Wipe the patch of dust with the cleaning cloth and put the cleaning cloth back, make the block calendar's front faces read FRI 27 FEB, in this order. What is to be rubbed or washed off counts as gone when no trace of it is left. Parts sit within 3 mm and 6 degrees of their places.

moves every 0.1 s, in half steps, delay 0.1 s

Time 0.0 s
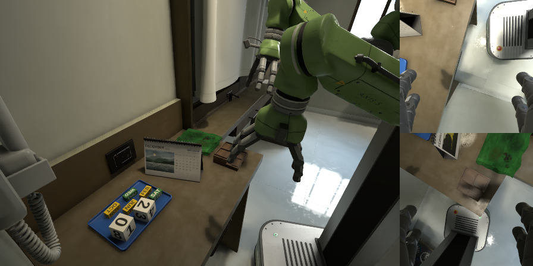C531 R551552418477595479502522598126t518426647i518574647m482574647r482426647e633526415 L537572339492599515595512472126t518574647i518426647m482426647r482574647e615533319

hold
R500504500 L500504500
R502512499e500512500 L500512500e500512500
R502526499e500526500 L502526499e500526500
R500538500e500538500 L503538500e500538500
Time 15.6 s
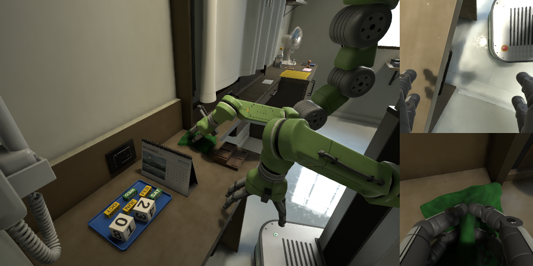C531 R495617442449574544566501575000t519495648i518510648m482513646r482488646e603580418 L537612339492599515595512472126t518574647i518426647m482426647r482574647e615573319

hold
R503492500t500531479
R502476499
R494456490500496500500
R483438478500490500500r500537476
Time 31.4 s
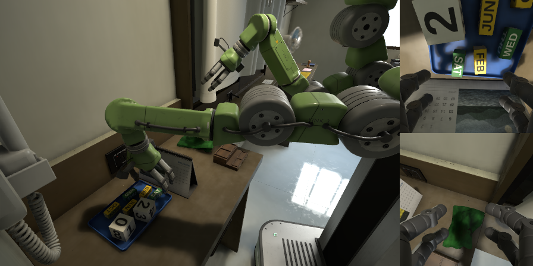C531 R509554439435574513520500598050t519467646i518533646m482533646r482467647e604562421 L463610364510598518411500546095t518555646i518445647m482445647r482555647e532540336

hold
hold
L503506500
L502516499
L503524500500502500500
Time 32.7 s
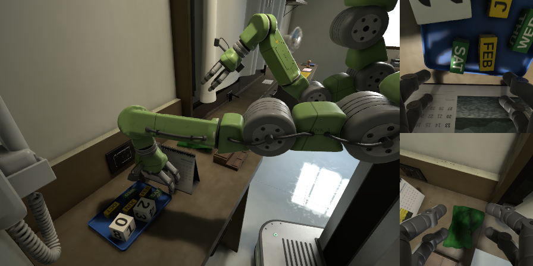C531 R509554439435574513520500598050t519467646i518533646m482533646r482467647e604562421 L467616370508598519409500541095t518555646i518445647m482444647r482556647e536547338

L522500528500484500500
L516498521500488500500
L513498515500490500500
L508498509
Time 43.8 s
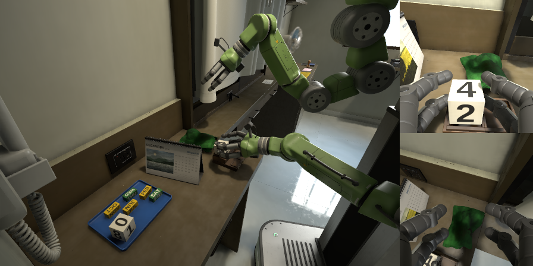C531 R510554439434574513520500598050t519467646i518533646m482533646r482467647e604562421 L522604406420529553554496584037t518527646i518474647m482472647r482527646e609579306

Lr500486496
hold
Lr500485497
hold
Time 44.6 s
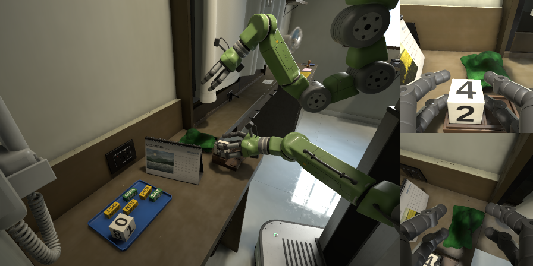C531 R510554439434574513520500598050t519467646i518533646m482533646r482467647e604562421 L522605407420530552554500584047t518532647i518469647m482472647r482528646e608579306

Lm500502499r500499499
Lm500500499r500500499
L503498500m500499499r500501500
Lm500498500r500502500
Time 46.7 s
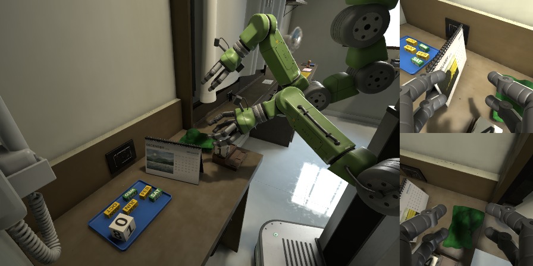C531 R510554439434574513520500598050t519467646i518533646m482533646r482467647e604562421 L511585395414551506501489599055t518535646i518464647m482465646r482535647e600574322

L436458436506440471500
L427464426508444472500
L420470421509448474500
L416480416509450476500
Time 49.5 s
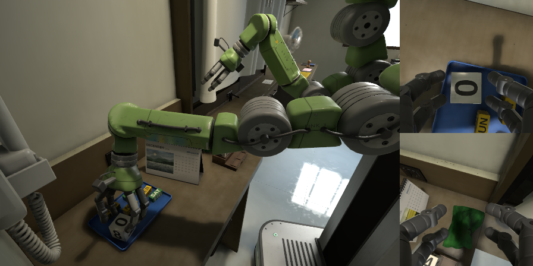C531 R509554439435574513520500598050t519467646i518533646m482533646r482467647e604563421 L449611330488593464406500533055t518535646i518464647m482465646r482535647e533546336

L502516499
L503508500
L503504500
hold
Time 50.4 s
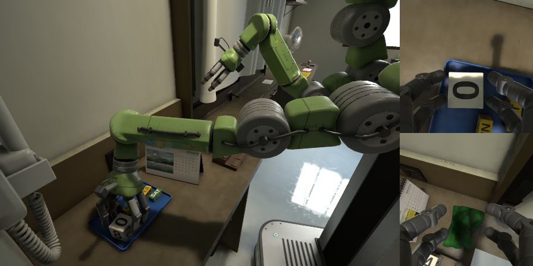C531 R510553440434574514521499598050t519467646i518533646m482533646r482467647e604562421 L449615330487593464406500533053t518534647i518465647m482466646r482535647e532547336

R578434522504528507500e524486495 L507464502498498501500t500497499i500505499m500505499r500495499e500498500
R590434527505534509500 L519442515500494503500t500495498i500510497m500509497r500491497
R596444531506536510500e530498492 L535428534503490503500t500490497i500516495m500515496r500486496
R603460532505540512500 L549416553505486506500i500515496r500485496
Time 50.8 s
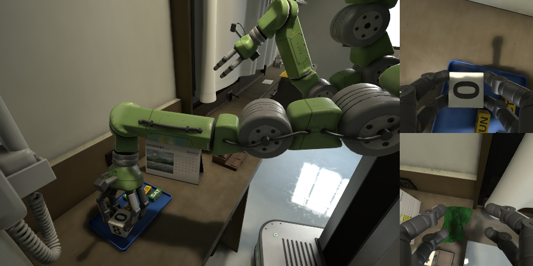C531 R524541444434570528538499593050t519467646i518533646m482533646r482467647e610560420 L451609331487592464405499531040t518528646i518472647m482472646r482528646e534547337

R604476534505540512500 L559416565508482506500i500514496
R594492532505536509500 L569420573509476508500
R578500525505530506500 L571424576512470508500
R544504514503518503500 L573432577514462509500
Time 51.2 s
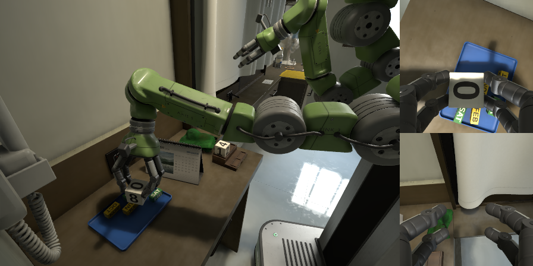C531 R545535451438563547560500580050t519467646i518533646m482533646r482467647e622562418 L462592343486593467402492520039t518527646i518472646m482473646r482528646e543547340

L573436580518454511500
L574444579522446513500
R502500499 L573452577523442512500
L571462576525438510500
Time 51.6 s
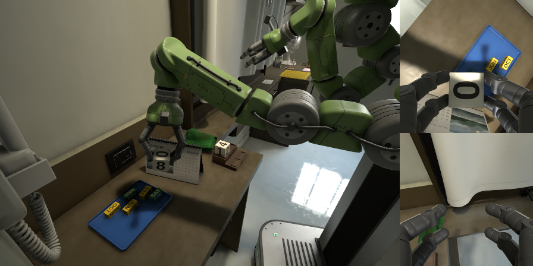C531 R550536454441562552566500575050t519467646i518533646m482533646r482467647e626563418 L476579360486596475402483488039t518527646i518472646m482472646r482528646e551544344

L569472573526436509500
L566480567527432506500
L564486564527432503500
L560492562527430500500
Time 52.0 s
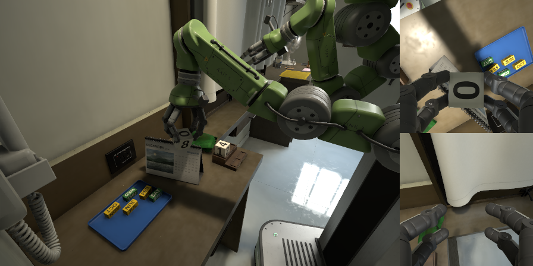C531 R550536453441562552566500575050t519467646i518533646m482533646r482467647e626563418 L490573375488598487419482445039t518527646i518472646m482472646r482528646e558543347

L557498559526430499500
L554504556524432495500
L552508553525432492500
L550510552525432489500
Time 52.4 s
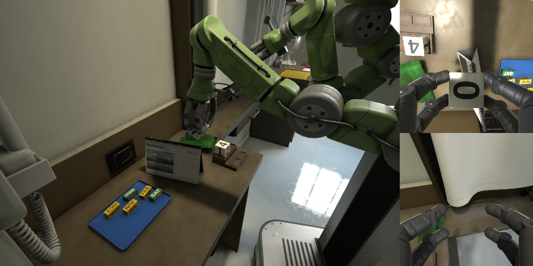C531 R550536453441562552566500575050t519467646i518533646m482533646r482467647e626563418 L501573387491600499454495411039t518527646i518472646m482472646r482528646e564543347

L551514549524432487500
L548516549521432484500
L546520547518432481500
L545524546517434477500
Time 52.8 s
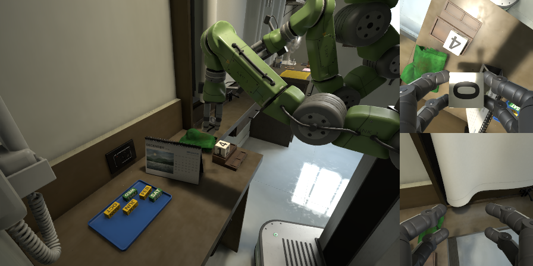C531 R550536453441562552566500575050t519467646i518533646m482533646r482467647e626563418 L511576398497599512501512401039t518527646i518472646m482472646r482528646e567549348

L544528544517434474500
L542530545516434470500
L541530541513436470500
L539534538513440473500
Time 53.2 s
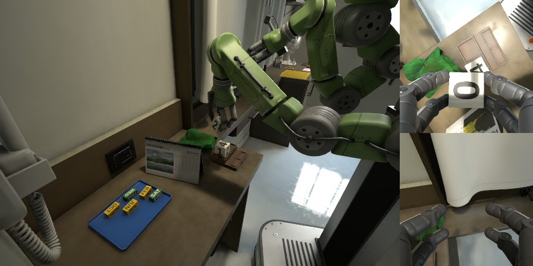C531 R550536454441562552566500575050t519467646i518533646m482533646r482467647e626563418 L520581409506597524548518414039t518527646i518472646m482472646r482528646e568558349

L536538535513446475500
L528544526510458481500
L519550515507472486500
L511556506503486492500
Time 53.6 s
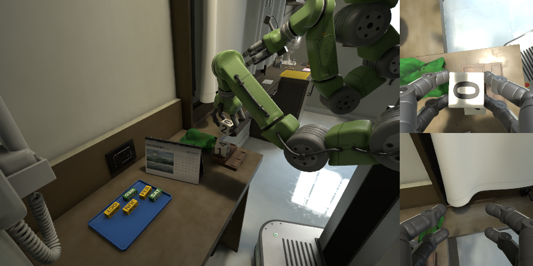C531 R550536454441562552566500575050t519467646i518533646m482533646r482467647e626563418 L527589416511593535579513440039t518527646i518472646m482473646r482528646e569571350

L504554502
L502542499
L500524497
L502510496
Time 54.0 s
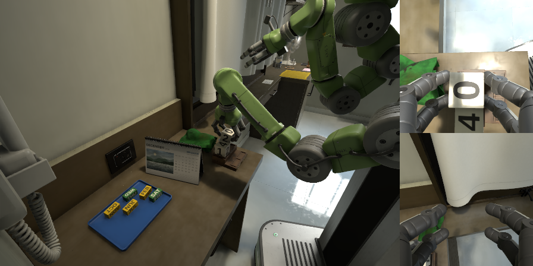C531 R550536454441562552566500575050t519467646i518533646m482533646r482467647e626563418 L529600418513592537583511445039t518527646i518472646m482473646r482528646e571576348

hold
hold
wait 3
R502498496
hold
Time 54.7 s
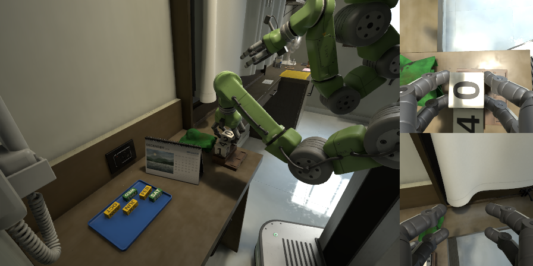C531 R550536454441562552566500575050t519467646i518533646m482533646r482467647e626563418 L529601417512592537583511445039t518527646i518472646m482473646r482528646e572577347

hold
hold
L502502499
L502504499502500499500
L503508497503500497500
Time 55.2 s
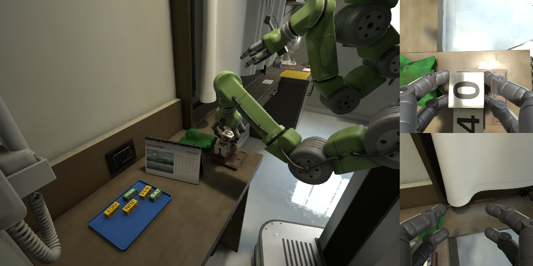C531 R550536453441562552566500575050t519467646i518533646m482533646r482467647e626563418 L529602417512592537583511445039t518527646i518472646m482473646r482528646e572577347

L502508496506498498500
L502510496
L503510497502500499500
L503510497
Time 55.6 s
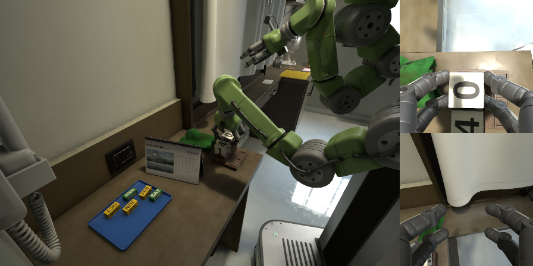C531 R550536453441562552566500575050t519467646i518533646m482533646r482467647e626563418 L529603417513591539583511446039t518527646i518472646m482473646r482528646e573578346

L502508499
L503506497
L509502495
L510500494
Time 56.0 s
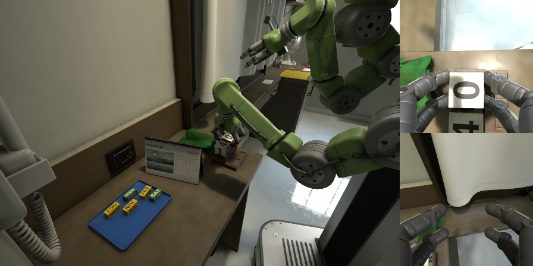C531 R550536453441562552566500575050t519467646i518533646m482533646r482467647e626563418 L529606417514591539583510445039t518527646i518472646m482473646r482528646e573579345

L506500495499500496500
L500502500495500491500
L497506503492500488500
L495508504491500487500
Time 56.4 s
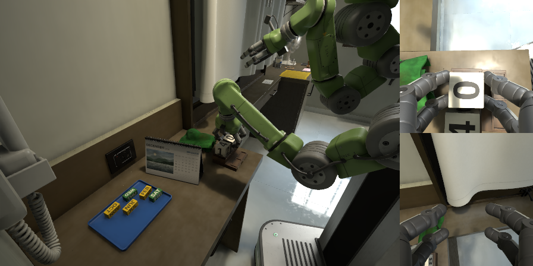C531 R550536453441562552566500575050t519467646i518533646m482533646r482467647e626563418 L530606416517591538583507445039t518527646i518472646m482472646r482528646e573578346

L496504501494500490500
L499502498
hold
hold
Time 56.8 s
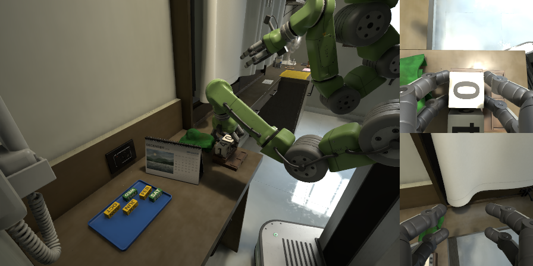C531 R550536453441562552566500575050t519467646i518533646m482533646r482467647e626563418 L529607417523591533584499445039t518527646i518472646m482473646r482528646e569576348

Lt500495498i500507498m500508498r500492498
L502502499t500499500i500501500m500501500r500499500
Lt500501500i500499500m500499500r500501500
Lt500501500i500499500m500499500r500501500
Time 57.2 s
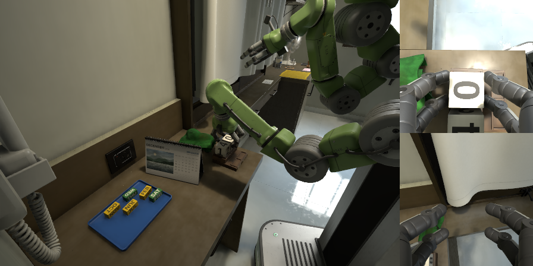C531 R550536453441562552566500575050t519467646i518533646m482533646r482467647e626563418 L529607417523591534584499445041t518529646i518471647m482472646r482529646e569576348

Lt500502500i500498500m500498500r500502500
Lt500502500i500497500m500497500r500502500
Lt500503500m500497500r500503500
Li500498500
hold
Li500499500
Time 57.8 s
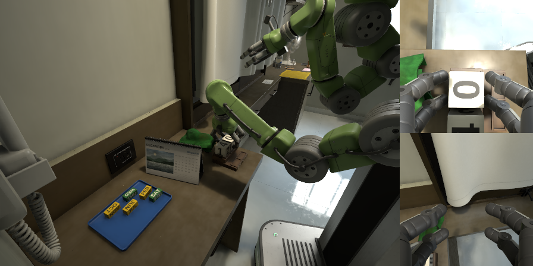C531 R550536453441562552566500575050t519467646i518533646m482533646r482467647e626563418 L529607417523591534584499445048t518533646i518468647m482468646r482532646e569576348

hold
Lm500499500
L502494499
L502484499
L502468496500502503500
L502454493500504506500
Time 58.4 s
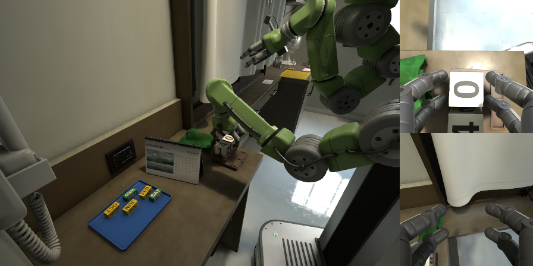C531 R550536453441562552566500575050t519467646i518533646m482533646r482467647e626563418 L529605417523591534584499445049t518533646i518467647m482467646r482533646e569576348

L502450485498514510500
L503462470494530521500
L504478456492544531500
L505488448490552538500
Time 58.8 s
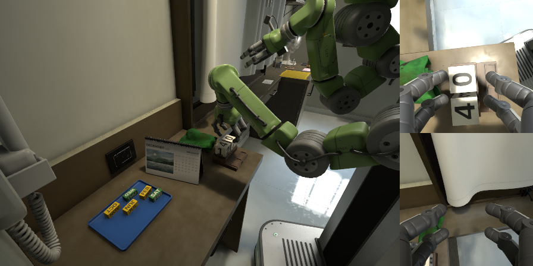C531 R550536453441562552566500575050t519467646i518533646m482533646r482467647e626563418 L529597413517594529574507434049t518533646i518467647m482467646r482533646e569573349

L505492445490554540500
L505494442491556542500
L505494442490556540500
L504494441489556539500
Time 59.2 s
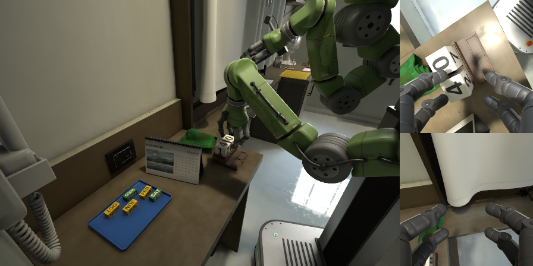C531 R550536453441562552566500575050t519467646i518533646m482533646r482467647e626563418 L530596401499598520540519410049t518533646i518467647m482467646r482533646e578571343

L500496439486556539500
L495498433483556536500
L488498428479556534500
L481498424474556534500
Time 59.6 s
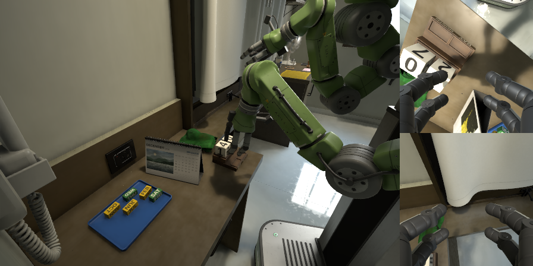C531 R550536453441562552566500575050t519467646i518533646m482533646r482467647e626563418 L529595388479597515497515401049t518533646i518467647m482467646r482533646e587573334

L474500422471554533500
L465504424468552530500
L454508429466552527500
L441512435461552526500
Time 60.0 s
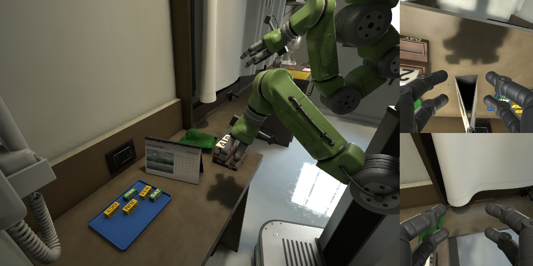C531 R550536453441562552566500575050t519467646i518533646m482533646r482467647e626563418 L522595372462592507459490409049t518533646i518467647m482467646r482533646e596575325

L426516443460552524500
L412520454459550523500
L403522468460548521500
L394528479462544520500
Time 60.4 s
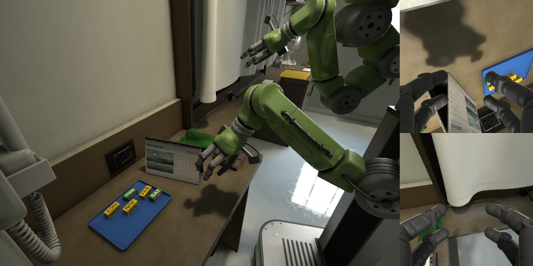C531 R550536453441562552566500575050t519467646i518533646m482533646r482467647e626563418 L506598361449586498434460437049t518533646i518467647m482467646r482533646e597576324

L387530490462540517500
L385532502463536516500
L392530510468530512500
L404526512474526510500
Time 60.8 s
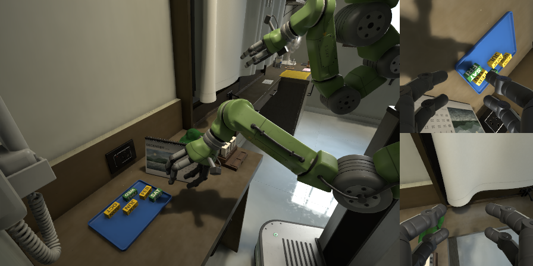C531 R550536453441562552566500575050t519467646i518533646m482533646r482467647e626563418 L482604359439579492426439470049t518533646i518467647m482467646r482533646e587578328

L426518509481520509500
L450514507487514506500
L473508505494506505500
L490502504497502503500
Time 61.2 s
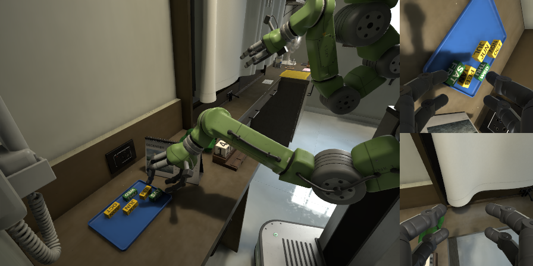C531 R550536453441562552566500575050t519467646i518533646m482533646r482467647e626563418 L468608361434575490426434488049t518533646i518467647m482467646r482533646e578577333

L498500501
hold
Le507468496
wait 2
Lt500495500i500505500m500505500r500495500
Lm500510500
